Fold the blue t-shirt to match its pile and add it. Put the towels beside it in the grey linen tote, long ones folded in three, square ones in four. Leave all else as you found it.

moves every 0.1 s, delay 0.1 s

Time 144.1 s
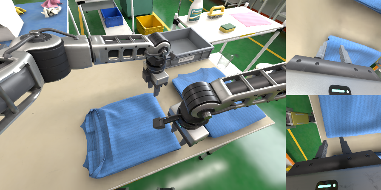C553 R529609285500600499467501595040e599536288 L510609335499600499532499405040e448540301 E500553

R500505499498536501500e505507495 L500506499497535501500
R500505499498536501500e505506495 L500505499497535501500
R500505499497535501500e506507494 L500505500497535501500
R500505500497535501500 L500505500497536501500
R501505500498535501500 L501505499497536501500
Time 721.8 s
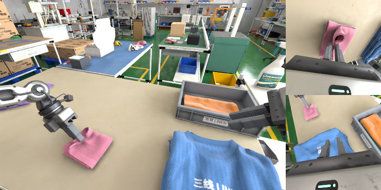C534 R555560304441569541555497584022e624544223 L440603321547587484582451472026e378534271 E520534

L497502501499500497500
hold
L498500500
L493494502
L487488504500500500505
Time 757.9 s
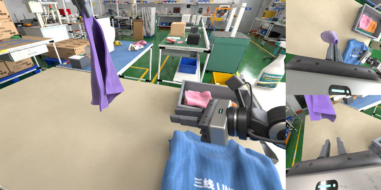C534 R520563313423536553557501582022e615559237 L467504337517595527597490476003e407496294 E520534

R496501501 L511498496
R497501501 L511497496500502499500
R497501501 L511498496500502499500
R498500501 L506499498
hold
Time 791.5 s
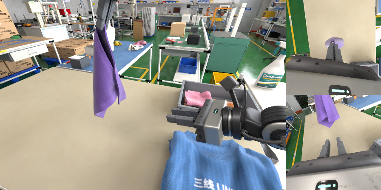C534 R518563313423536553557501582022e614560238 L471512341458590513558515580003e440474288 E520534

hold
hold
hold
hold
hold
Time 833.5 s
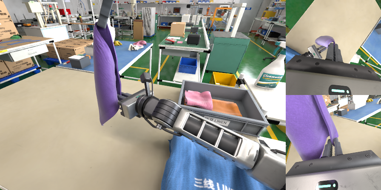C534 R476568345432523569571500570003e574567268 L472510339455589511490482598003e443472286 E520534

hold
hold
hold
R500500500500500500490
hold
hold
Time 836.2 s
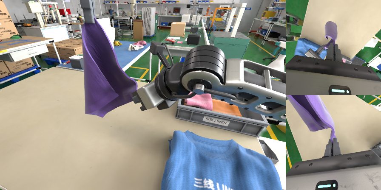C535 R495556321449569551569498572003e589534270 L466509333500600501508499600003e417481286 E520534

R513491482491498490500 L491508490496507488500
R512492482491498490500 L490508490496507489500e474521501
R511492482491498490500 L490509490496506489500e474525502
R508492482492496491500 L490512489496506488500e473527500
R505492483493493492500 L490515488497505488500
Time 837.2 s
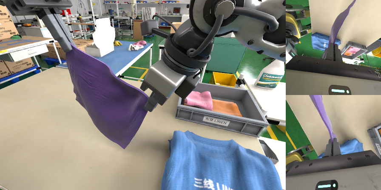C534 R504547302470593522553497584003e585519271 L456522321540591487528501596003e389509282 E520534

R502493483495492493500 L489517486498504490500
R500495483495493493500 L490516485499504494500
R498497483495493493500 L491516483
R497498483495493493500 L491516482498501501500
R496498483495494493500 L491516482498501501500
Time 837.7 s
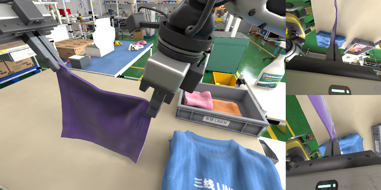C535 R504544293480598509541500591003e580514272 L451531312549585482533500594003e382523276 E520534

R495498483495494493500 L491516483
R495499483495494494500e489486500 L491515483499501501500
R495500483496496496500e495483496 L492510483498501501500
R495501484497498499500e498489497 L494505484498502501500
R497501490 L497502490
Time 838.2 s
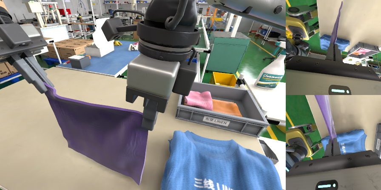C534 R501544284490599500533503594003e575508272 L446538303548585479534503594003e379532271 E520534

L499500497499501500500
L500500500
hold
hold
hold
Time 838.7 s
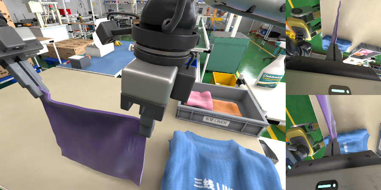C534 R500544282489599499533504594003e575508272 L446538302548585478535504593003e379533271 E520534

hold
hold
hold
hold
hold
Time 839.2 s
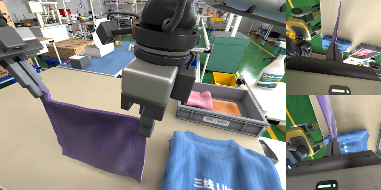C534 R500544282489599499533504594003e575508272 L446538302548585478535504593003e379533271 E520534

hold
hold
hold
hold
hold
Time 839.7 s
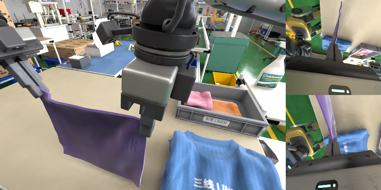C534 R501544282489599499533504594003e575508272 L446538302548585478535504593003e379533271 E520534

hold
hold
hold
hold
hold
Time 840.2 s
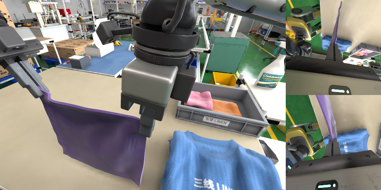C534 R501544282489599499533504594003e575508272 L446538302548585478535504593003e379533271 E520534

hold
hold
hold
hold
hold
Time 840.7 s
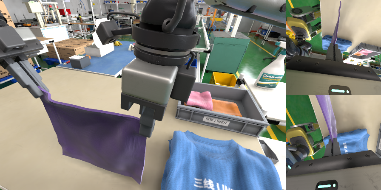C534 R501544282489599499533504594003e575508272 L446538302548585478535504593003e379533271 E520534

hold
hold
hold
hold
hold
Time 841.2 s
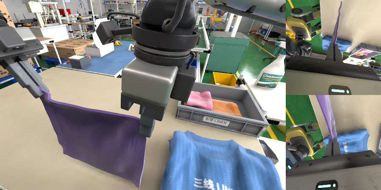C534 R500544282489599499533504594003e575508272 L446538302548585478535504593003e379533271 E520534

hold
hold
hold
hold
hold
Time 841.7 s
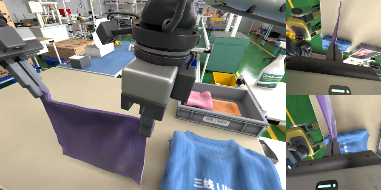C534 R500544282489599499533504594003e575508272 L446538302548585478535504593003e379533271 E520534

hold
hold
R499504500 L499507500
R497507501 L497515501
R496509501 L496518501
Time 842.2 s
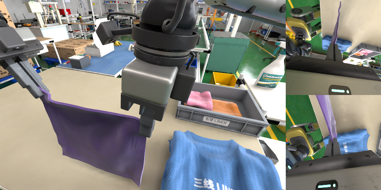C534 R500545283489599499533504594003e575509272 L445540302548585478536504593003e378535270 E520534

R496509501 L496518501
R497511502 L497518502
R497513504 L497518504
R499513505 L499515505
R501511506 L501512506501500500500
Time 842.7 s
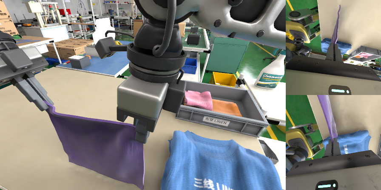C534 R498551284489599499533504594003e574512273 L444550303548585478535504593003e377539267 E520534

R503510507 L502510507
R503510508501500500500 L502511508
R503511510 L503510510501499500500
R504511511501500500500 L504510512
R505510513502500499500 L505510513502499499500
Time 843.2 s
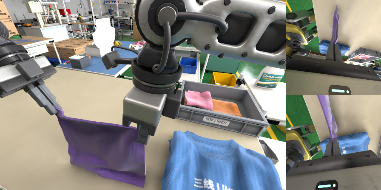C534 R500557288489599500533504594003e576515274 L445556308548585480534503594003e378538268 E520534

R505510513502500499500 L505511513
R504510513502500500500 L504511513502499500500
R505511513502500500500 L505510513502499500500
R506512514503500499500 L505511513503499499500
R505513514504501498500 L505513515504498498500
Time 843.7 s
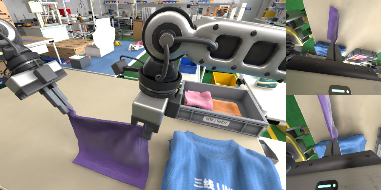C534 R502563295490599504533500594003e577518274 L448561315549585483533500594003e378536270 E520534

R505513515505501498500 L505514515504497498500
R505513515506500498500 L505513515505497499500
R506513515506500498500 L505513515505497499500
R505512514505500498500 L505513514505497498500
R503508509503500499500 L503508509
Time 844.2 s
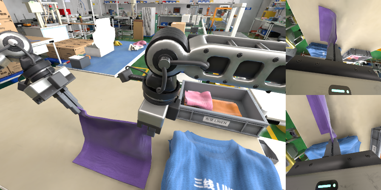C534 R505570303494599513534490593003e577520275 L450569323552585492528492596003e378535271 E520534

hold
hold
hold
hold
hold
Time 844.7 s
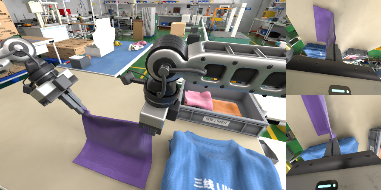C534 R506571305494599515534488593003e577521275 L451570324553585494527490596003e378535271 E520534

hold
hold
hold
hold
hold
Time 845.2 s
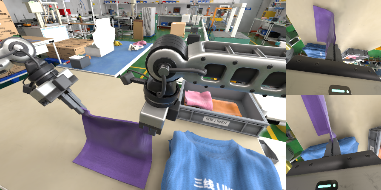C534 R506571305494599515534488593003e577520274 L451570324553585494527490596003e378535271 E520534

hold
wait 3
R501507506503500499500 L501507505502498499500
R501515511505499498500 L501515509504496499500
R501518514505498498500 L500518511505495499500
R502517513505498498500 L500517510505495499500
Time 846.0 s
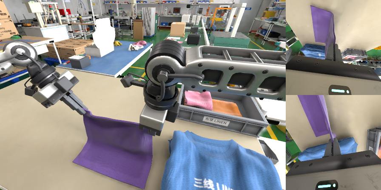C535 R506575308496598519533484593003e577522275 L451574326554584499524486596003e378536270 E520534

R501515511505499499500 L500515509504496498500
R501514509504500499500 L500514508503497499500
R500514509504501499500 L500513508503498499500
R500513507504501499500 L500512506503498499500
R498510500505500499500 L498509499505497498500e496504489
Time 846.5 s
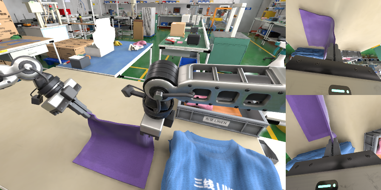C534 R506583313498597526532476592003e576526276 L451582331556583507518480596003e378537269 E520534

R497508491506500498500 L496506491506496498500
R496507487508501497500 L495505486506496498500
R496507488508501497500 L496505487507496498500
R496507488507501498500 L496505487507496498500
R496507488507501498500 L496505487506496498500
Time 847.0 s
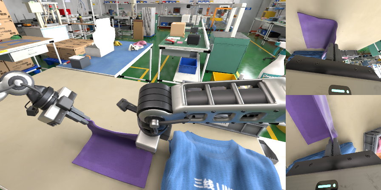C535 R505588309502593537532464588003e574526276 L449585326557579520510469595003e375544255 E520534

R496509487508501497500 L496509486506496498500
R496511487508501497500 L495512486506496498500
R496512486508500498500 L495513486506495498500
R496512486507500498500 L496513486507495498500
R496512487507501497500 L496513485507496498500
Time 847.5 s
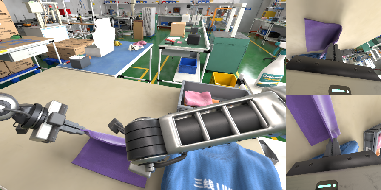C534 R502593302506586550531451581003e568527278 L447591319558574533502458591003e375550238 E520534

R496512488507501497500 L496512486506496498500e506511467
R497508492505501498500 L497507492
hold
L500500500501500500500
hold
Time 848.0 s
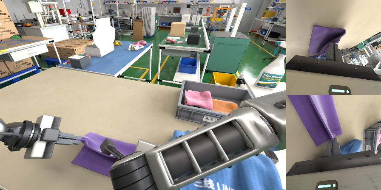C535 R501596297509582556531444577003e563528279 L446594314558571540497452588003e377552230 E520534

L500500500
hold
hold
hold
R499503497500500497500 L499503497
R499506495500500493500 L498507494501499499500
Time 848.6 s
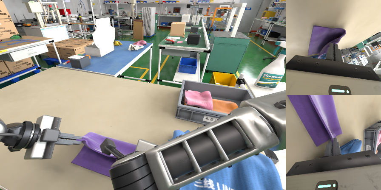C535 R501597297511582556530443577003e562528279 L445594314558571541497452588003e377552229 E520534

R498508494499500490500 L497510492502499499500
R498508494499500490500 L497510492502499499500e502495487
R498507493499500491500 L497510493e500492490
R498507493499500491500 L497510493502499500500e501492491
R498508493500500491500 L497510492502498500500e501491491
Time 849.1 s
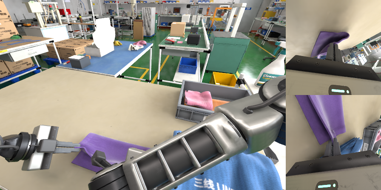C535 R500601294525580555520441578003e551530280 L444600310558569544495449586003e378550223 E520534

R498509493500499492500 L497510491502498499500e500487492
R498510493500499493500 L497511491502499499500e499486494
R498509493501499493500 L496511492502499499500e499486497
Le499492498
L499502498501499500500
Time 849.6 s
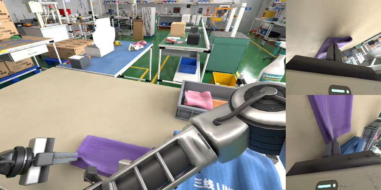C534 R499605290534576556512438578003e543533279 L442605306558566547492447584003e378544220 E520534

R500500500
hold
hold
hold
R500500500500500500510 L500500500500500500510
R500500500500500500506 L500500500500500500506
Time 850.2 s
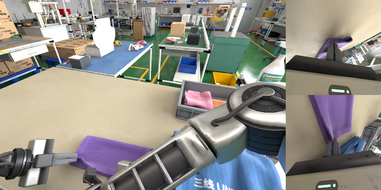C534 R499605290533576556512438578003e543533279 L442605306558566548492446584003e378544220 E520534

hold
hold
hold
hold
R500500500500500500509 L500500500500500500509
hold
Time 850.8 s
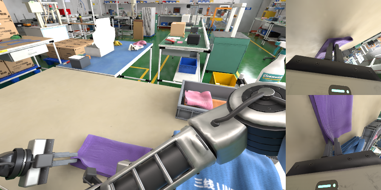C534 R499605290533576556512438578017e543533279 L442605306558566548492446584017e378544220 E520534

hold
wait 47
R499497498 L498497498e500494499
R496491494e500505500 L493492495e501487494
R495487491e500508500 L491489492e502482490
R495488490e500509500 L491489492e502481489
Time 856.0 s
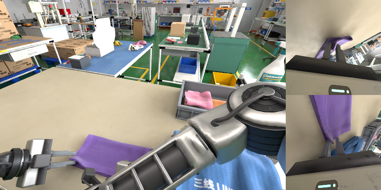C534 R498603289533576556512438578016e543534279 L441603304557566548492446584017e378539217 E520534

R495488491e499510500 L491490493e503482489
R494489492e498512499 L491490493e503487490
R496491494e498510499 L493492494e503491492
Re498505499 Le501496496
R500499499
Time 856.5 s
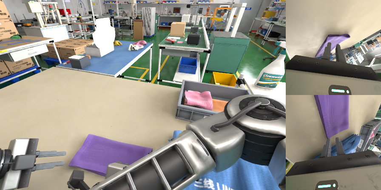C534 R496597285533576556512438578016e543539279 L436598301557566548492446584017e380533213 E520534

hold
hold
R502493502499500504500e510491502 L503496503499506503500
R504486504498499507500e517480503 L507493507498512506500
R505483505497498509500e522473501 L508491508498514507500
